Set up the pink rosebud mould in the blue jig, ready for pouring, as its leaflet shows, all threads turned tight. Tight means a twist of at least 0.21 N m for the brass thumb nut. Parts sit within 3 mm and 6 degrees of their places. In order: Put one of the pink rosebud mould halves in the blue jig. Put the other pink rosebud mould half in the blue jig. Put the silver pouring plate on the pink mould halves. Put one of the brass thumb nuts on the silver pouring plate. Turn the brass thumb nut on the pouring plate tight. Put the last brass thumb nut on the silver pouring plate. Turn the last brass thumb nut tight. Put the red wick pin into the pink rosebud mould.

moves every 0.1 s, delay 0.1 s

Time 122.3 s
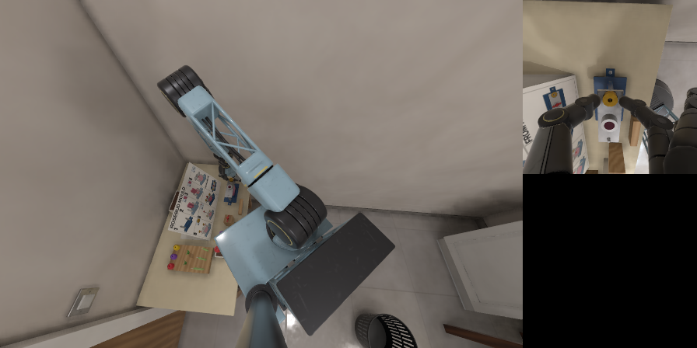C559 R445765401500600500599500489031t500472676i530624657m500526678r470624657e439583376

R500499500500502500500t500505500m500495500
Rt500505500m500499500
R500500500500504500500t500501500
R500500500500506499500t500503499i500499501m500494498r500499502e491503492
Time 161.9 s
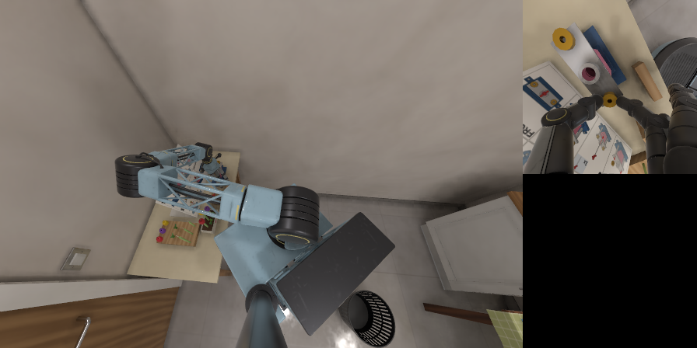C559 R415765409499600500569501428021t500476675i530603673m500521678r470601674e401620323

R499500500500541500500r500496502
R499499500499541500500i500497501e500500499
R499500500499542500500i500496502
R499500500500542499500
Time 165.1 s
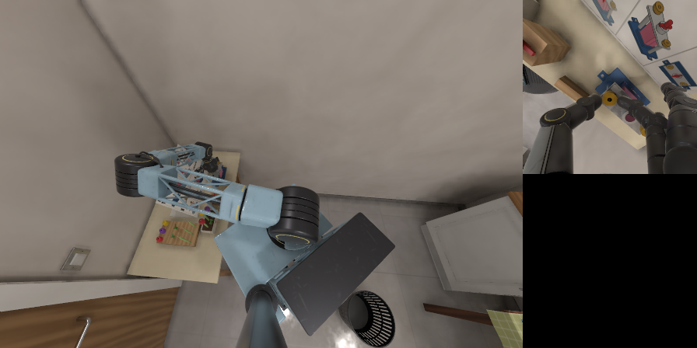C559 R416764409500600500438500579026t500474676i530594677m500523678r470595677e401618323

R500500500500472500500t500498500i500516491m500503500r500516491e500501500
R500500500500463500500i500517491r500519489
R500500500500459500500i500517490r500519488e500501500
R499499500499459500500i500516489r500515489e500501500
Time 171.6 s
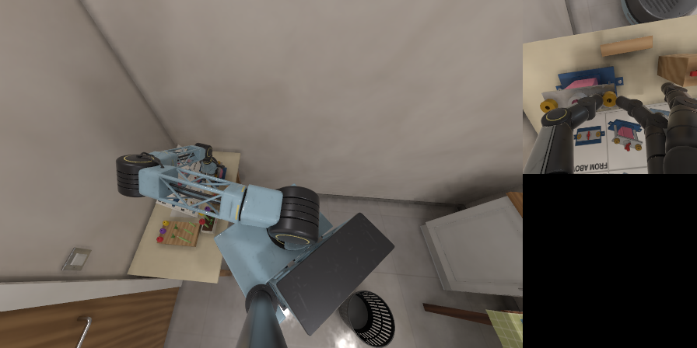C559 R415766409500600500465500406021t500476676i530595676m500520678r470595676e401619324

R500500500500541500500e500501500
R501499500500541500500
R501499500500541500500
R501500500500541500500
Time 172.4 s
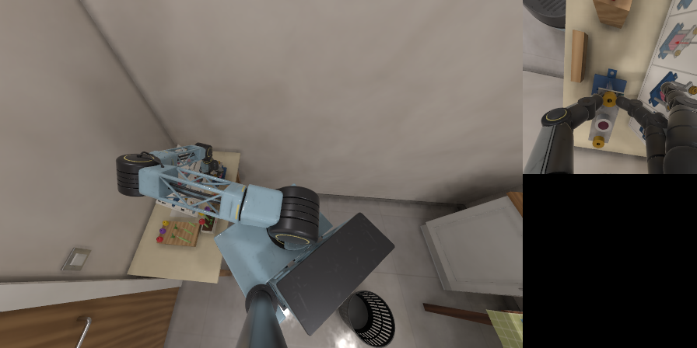C559 R415765409500600500400500499021t500476676i530595676m500520677r470595676e401619324

R501499500500541500500
R501499499500541500500
R501499499500540500500
R501500500500533500500
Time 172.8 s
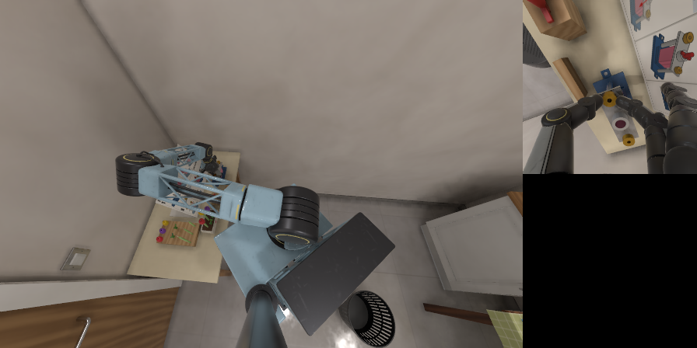C559 R416765409500600500417500556021t500476676i530595676m500520678r470595676e401618324

R500500500500524500500
R500499500500513500500
hold
hold
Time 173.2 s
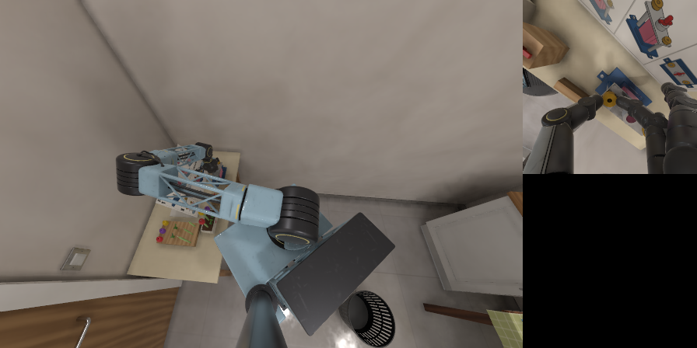C559 R416765409500600500443500582021t500477676i530595676m500521678r470595676e401618324

R500497500500499500500t500505498m500492498
R500495500500498500500t500502499m500497499
Rt500499500m500501500
R501498499500498500500
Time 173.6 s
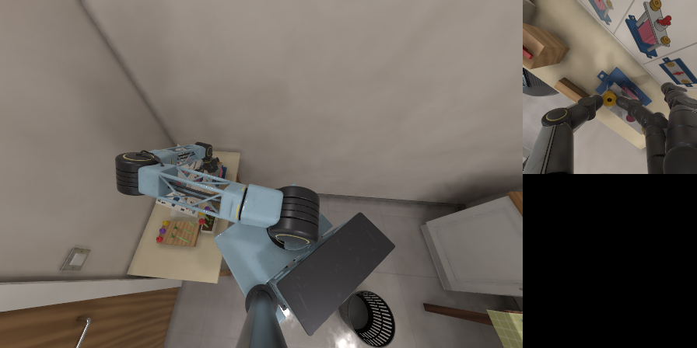C559 R416764409500600500443500582020t500477675i530595676m500520678r470595676e401618324

R501500499500496500500t500497500m500503500
R500500500500494500500t500497500
R500500500500489500500t500496500m500504500
R500500501500482500500i500510495r500510495
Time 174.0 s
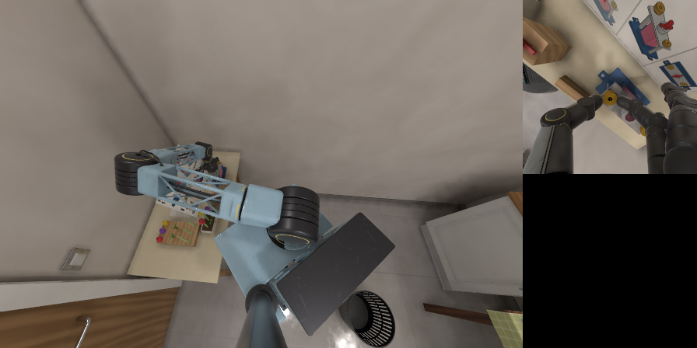C559 R416763409500600500438500579024t500475675i530595676m500522677r470595676e401617324

R500500501500472500500i500517491m500503500r500519489
R500500500500463500500t500498500i500520488r500520488
R500500500500459500500i500516489m500501500r500519487e500500500
R500500500500459500500i500513490r500513490
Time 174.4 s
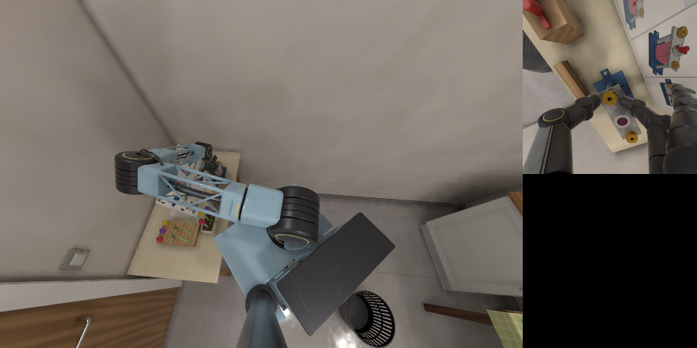C559 R416763409500600500413500549030t500472675i530609669m500525677r470610668e402616325

R499500500500459500500i500510492
R499499500499459500500r500505496
R500500500499459500500e500501500
R500500500500459500500
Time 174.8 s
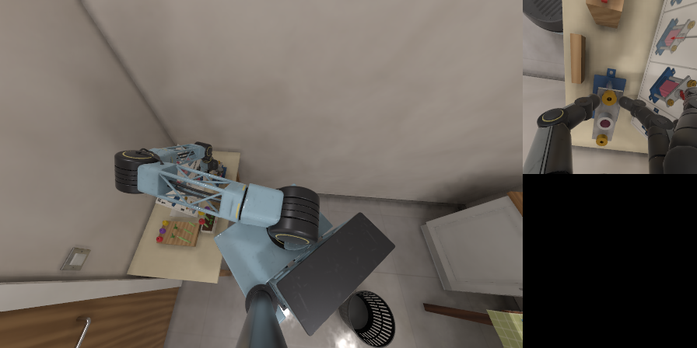C559 R415763409500600500400500491031t500471675i530623658m500526678r470623658e402616325

R500500499500459500500i500501499
R500499500500460500500
R500500500500460500500
R500500499500459500500e500499500
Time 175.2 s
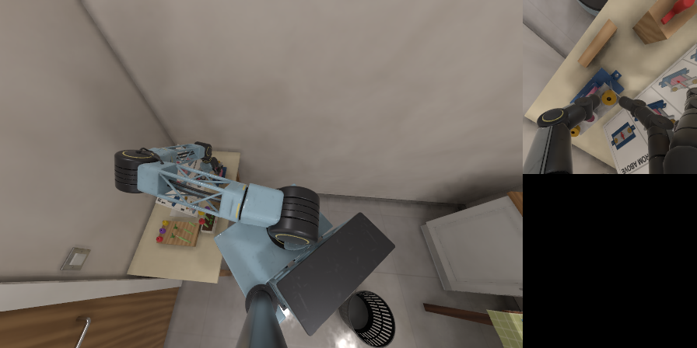C559 R415763409500600500423500436031t500471675i530624657m500526678r470624657e402615325

R500500499500459500500
R500500499500459500500
R500500500499459501500e501498503
R501500500499459500500
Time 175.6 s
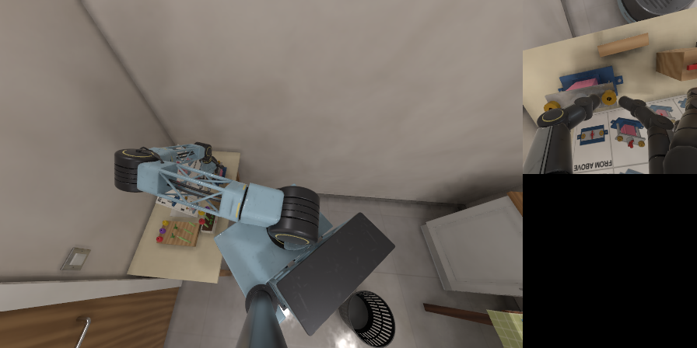C559 R415763409500600501473501404031t500471675i530624657m500526678r470624657e402615326

R501500500500459500500
R500500499500459500500
R500499500500459501500e500499500
R500499500500459501500
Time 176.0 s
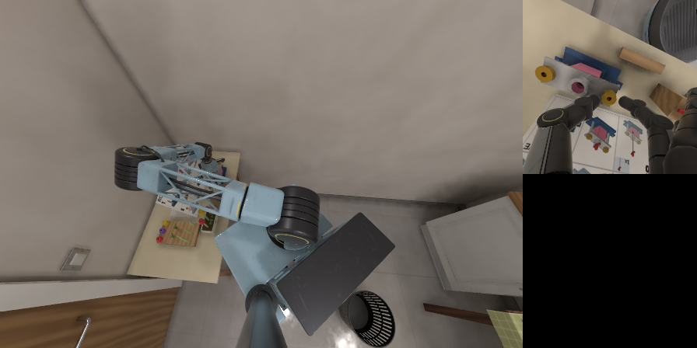C559 R415763409500600500533500406031t500471675i530624657m500526678r470624657e402614327

R501500500500459500500
R501500500500459500500
R501500500500459500500
R500500500500460500500
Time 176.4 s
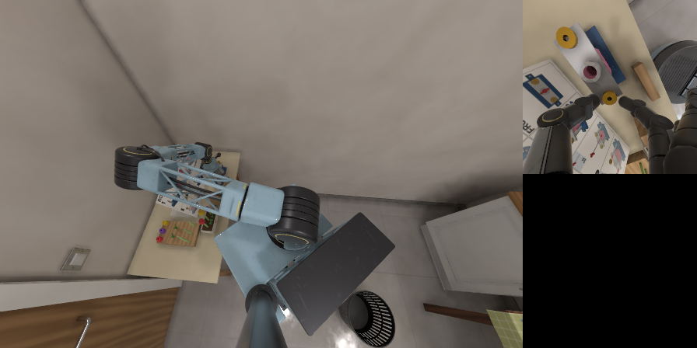C559 R415763409500600500581500441031t500471675i530624657m500526678r470624657e403613327

R500500499500460500500
R501500500499459500500
R501499500499459500500
R501499501500459501500e501497502
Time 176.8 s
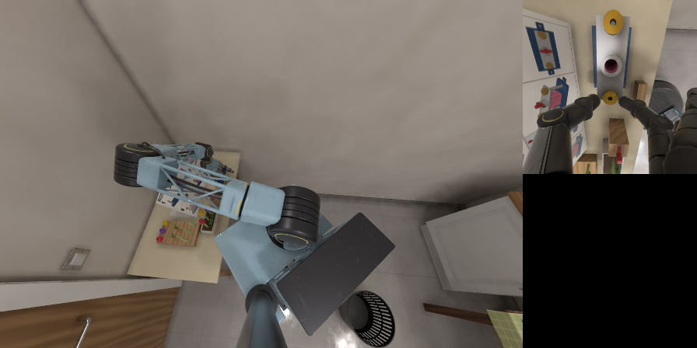C559 R416763409500600500600500497031t500471675i530624657m500526678r470624657e403612329

R501500500500459501500
R501501500500464500500
R500503501500472500500
R500504500500482500500
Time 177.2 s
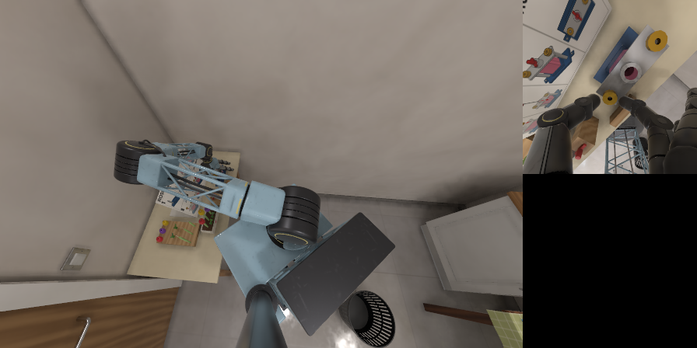C559 R416763409500600500585500553031t500471675i530624657m500526678r470624657e404610330

R500502500500491500500
R500500500500497500500
hold
hold
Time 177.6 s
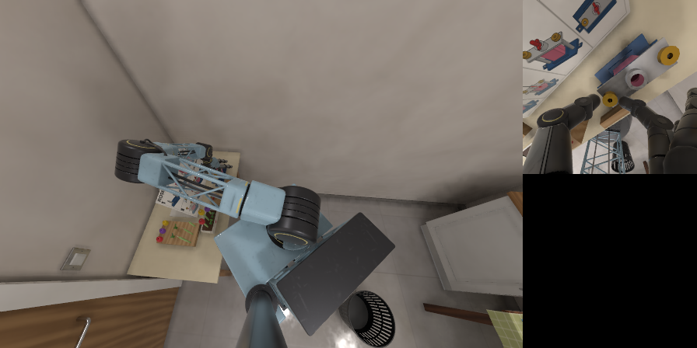C559 R416764409500600500574500567031t500471675i530624657m500526678r470624657e404611331

R500500500500501500500t500501501m500499501
Rt500504501m500496501
R500500500500502500500t500504500
R500500500500503500500t500505500m500494500
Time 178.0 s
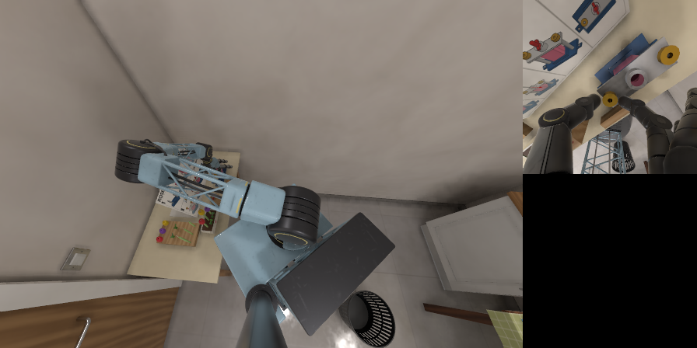C559 R416764409500600500575500566028t500473676i530624657m500524678r470624657e404611331

R500500500500504500500t500506500m500494500
R500500500500506500500m500499500
R500500500500511500500t500502499m500495498
R500500500500518500500t500504498i500496504m500491496r500496504
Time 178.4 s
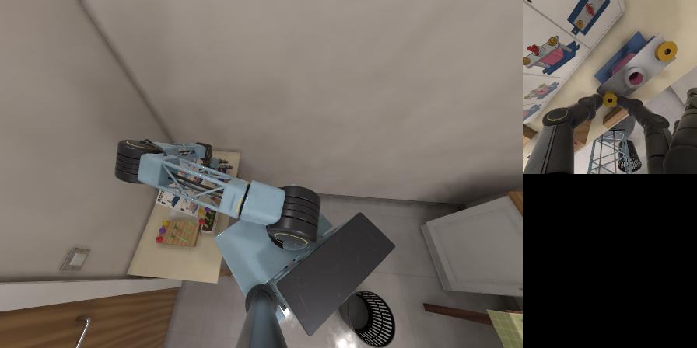C559 R416764409500600500580500560023t500476677i530624657m500522679r470624657e404611331

R500500500500528500500t500506497i500493506m500486495r500493506
R500500499500537500500t500507497i500493506r500493506
R499499499500541500500t500507497i500492506m500486495r500492506
R499499499500541500500i500492506r500492506
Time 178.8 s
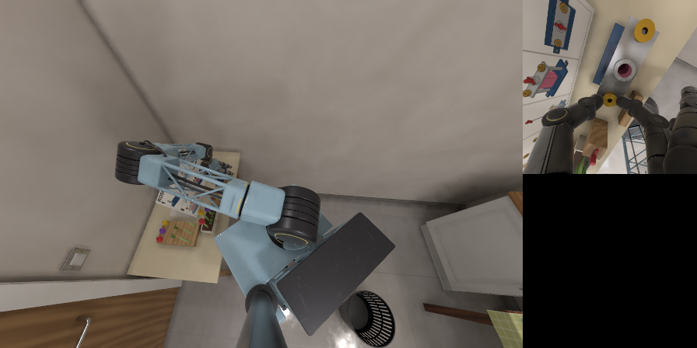C559 R416765409500600500598500520021t500477676i530618663m500521678r470618663e404612330

R499500499500541500500t500507498i500492506r500492506
R499500499500542500500i500492505r500492505e498505495
R499499500500542500500i500492505r500492505
R499499500500541500500i500492505r500492505
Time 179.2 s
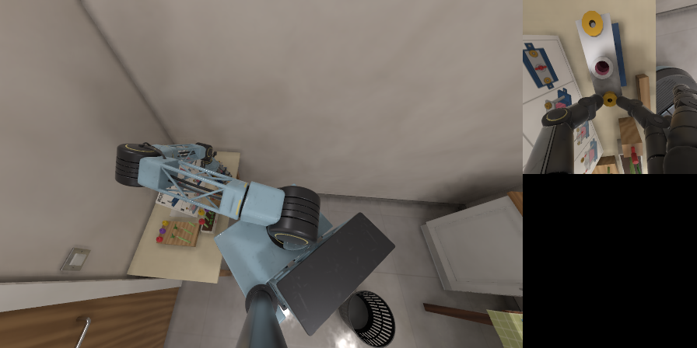C559 R415765409500600500592500460021t500477676i530608669m500521678r470608669e403613329

R499499500500541500500i500492505r500492505
R499499500500542499500
R499500500500542499500
R499500500500541500500e498504494
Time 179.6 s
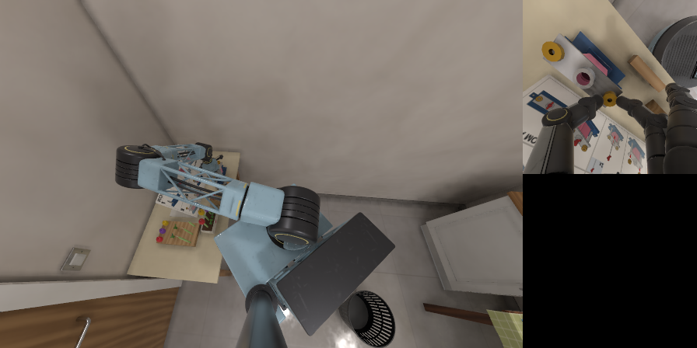C559 R415764409500600500552500414021t500477676i530600674m500521678r470600674e403614328

R499499500500541500500
R499499500500541500500
R500500500500542500500
R500500500500542500500
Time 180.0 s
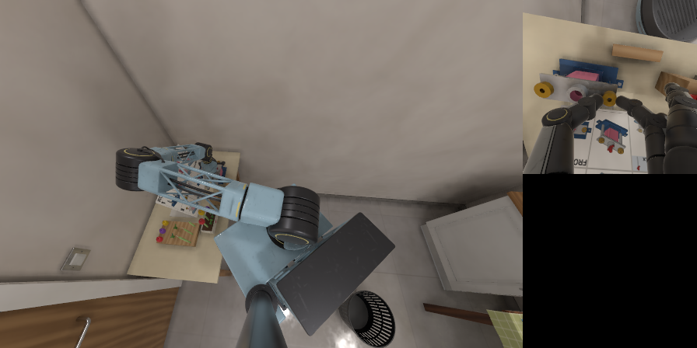C559 R415764409500600500494500400020t500476676i530599675m500520678r470599675e402615327

R500500500500541500500
R500500501500541500500i500500499m500488496
R500499501500542500500e499503497
R500499500500542500500
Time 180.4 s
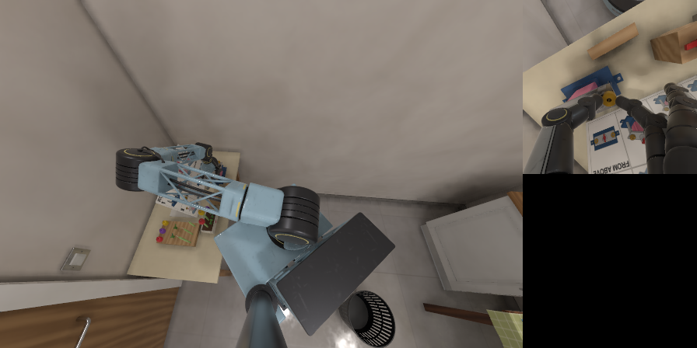C559 R415765409499600500438500422020t500476676i530599675m500520678r470599675e402615327

R500500500500541500500i500496501
R501500500499541500500
R501500500499542500500
R501500500500542500500e499503497
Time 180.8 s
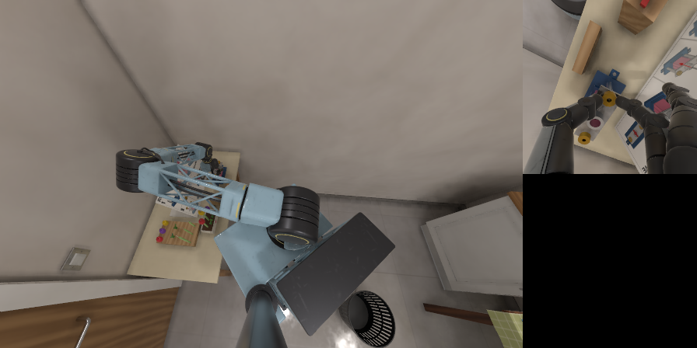C559 R415764409500600500404500472020t500476676i530595675m500520678r470599675e402616326

R501500500500542500500
R501500500500541500500
R501499500500541500500
R501499499500541500500
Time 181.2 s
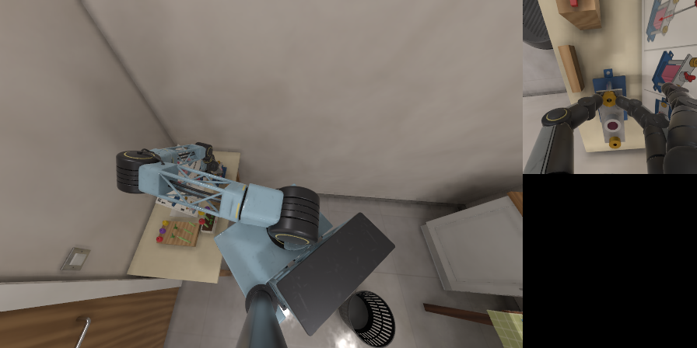C559 R415765409500600500405499532021t500476676i530595676m500520678r470599675e402617325

R501500499500542500500e499503497
R501500499500537500500
R500499499500529500500
R500499499500517500500
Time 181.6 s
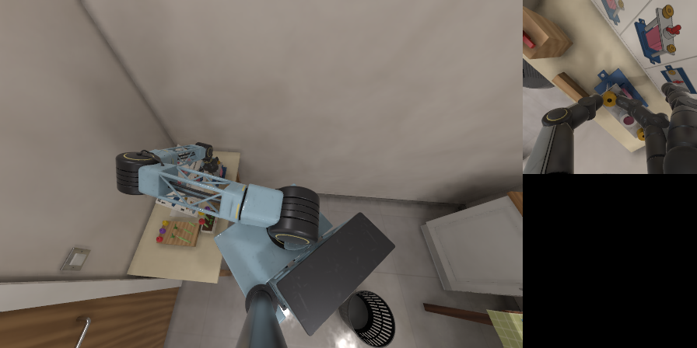C559 R416765409500600500437499578020t500477676i530595676m500520678r470599675e402618325

R500499500500507500500
hold
hold
R500497499t500506498m500492497
R500495499500499500500t500502499m500498499
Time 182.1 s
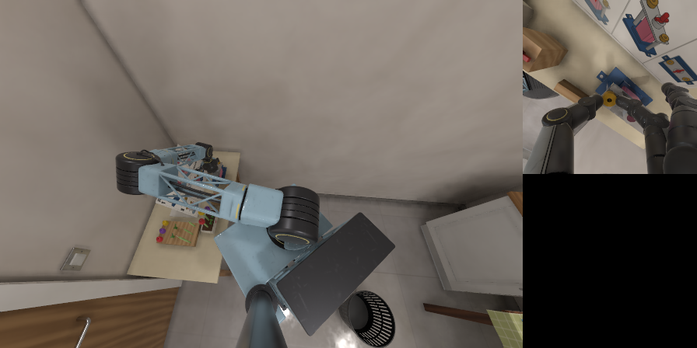C559 R416765409500600500446499584020t500477676i530595676m500520678r470599675e402618325

R500496500500498500500t500499500m500501500
R501499500499498500500
R501500500499497500500t500497501
R500500500500494500500t500497500m500502500
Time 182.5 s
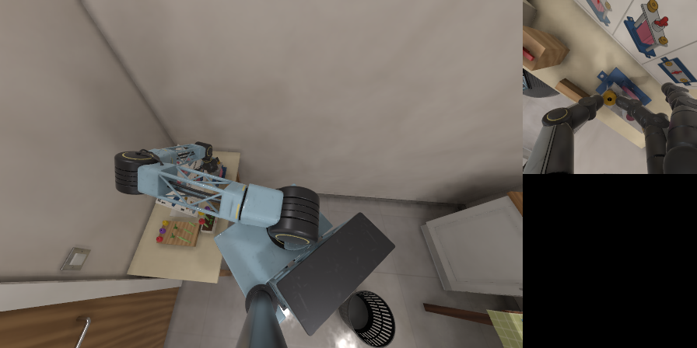C559 R416763409500600500444500583020t500477675i530595676m500520678r470599675e402616325

R500500500500488500500t500495500i500502499m500505500r500502499
R500500500500482500500t500495500i500512494m500506500r500510494
R500500501500473500500i500520489r500517489
R500500501500465500500m500502500r500518488
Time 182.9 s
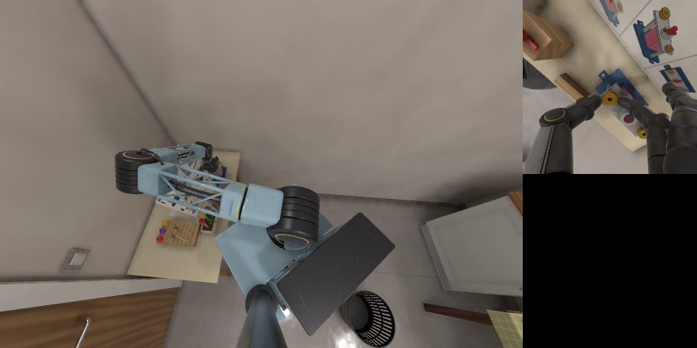C559 R416763409500600500431500572028t500473676i530598674m500524678r470602674e402616325

R500500500500461500500i500514490r500515489e500500500
R500500500500461500500i500511491r500510492
R500502500500468500500i500509493
R500503500500477500500i500505496r500503497
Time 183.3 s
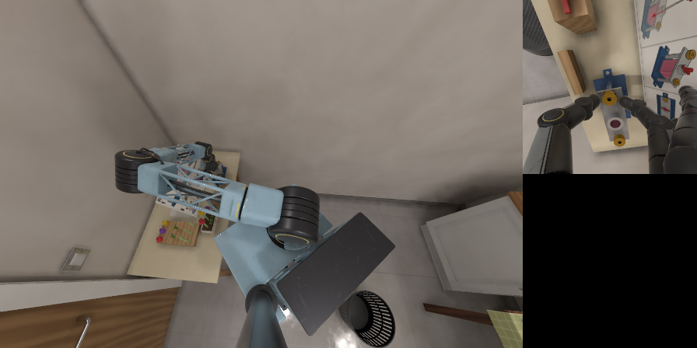C559 R415763409500600500404500527032t500471676i530618662m500527678r470621660e402616325

R500503500500487500500i500503498e500503500
R500502500500494500500i500502499
Rr500504497
hold
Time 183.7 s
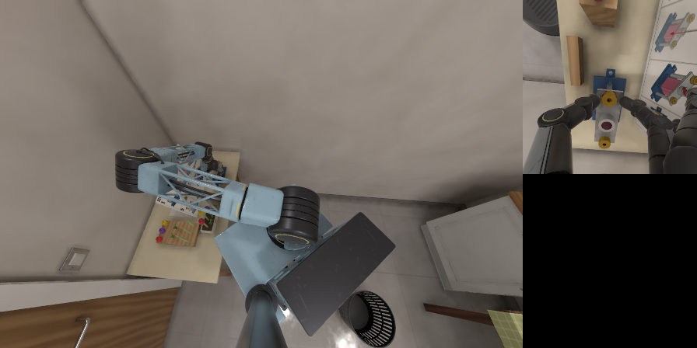C559 R415764409500600500400500504032t500471676i530624657m500527678r470621660e402616326

Rr500503497
hold
R500500500500499500500
R501500500500496501500
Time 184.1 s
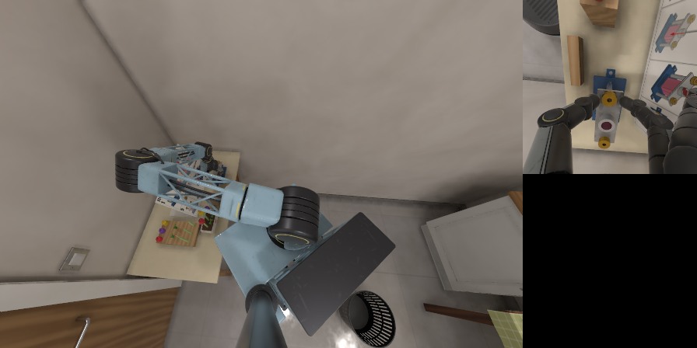C559 R415764409500600500400500503032t500471676i530625657m500527678r470625657e402616326

R501499500500492501500
R501499500500487500500
R500500500500482500500
R500500500500475500500e500501501
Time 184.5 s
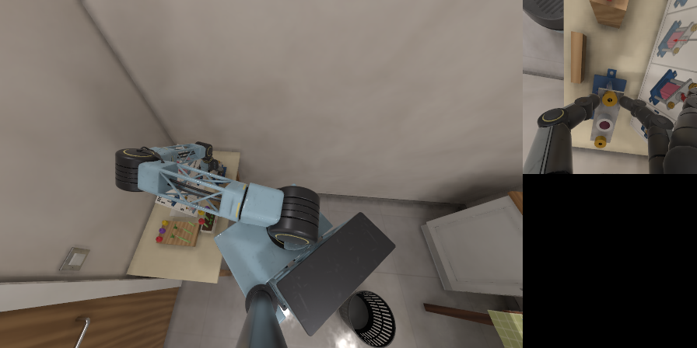C559 R416763409500600500400500492032t500471676i530625657m500527678r470625657e402615326

R500500500500471500500
R500500500500475500500
R500501499500482500500
R500500500500489500500
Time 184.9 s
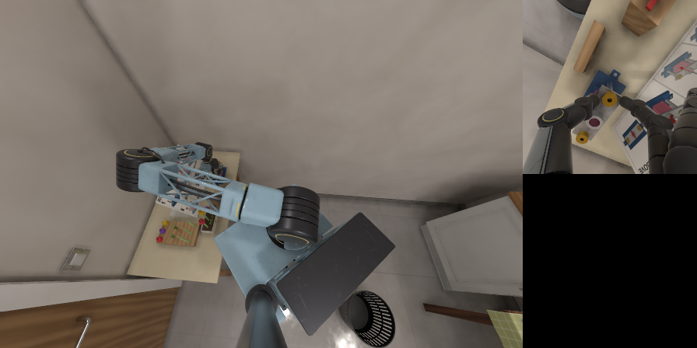C559 R415764409500600500410500456032t500471676i530625657m500527678r470625657e402616326

R500500500500495500500
R500500500500498500500
hold
hold
